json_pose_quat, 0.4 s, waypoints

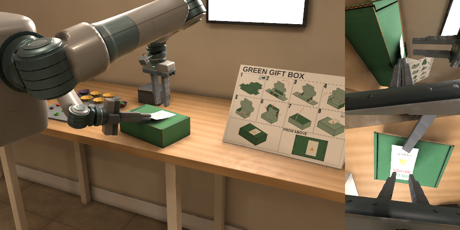R 669 33 131, 9 0 -100, -3 100 0, 36. L 588 34 94, 91 -37 -19, 21 1 98, 0. Base. Camera -304 -971 633, 66 65 -37, 69 -72 -3
{"right": {"position": [0.669, 0.033, 0.131], "rotation": [0.044, -0.017, 0.999, 0.001], "gripper": 0.036}, "left": {"position": [0.588, 0.034, 0.094], "rotation": [0.543, 0.622, 0.457, 0.331], "gripper": 0.000}, "base": [0.000, 0.000, 0.000]}

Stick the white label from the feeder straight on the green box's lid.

{"right": {"position": [0.669, 0.034, 0.125]}, "left": {"position": [0.584, 0.039, 0.094], "rotation": [0.545, 0.622, 0.455, 0.330]}}
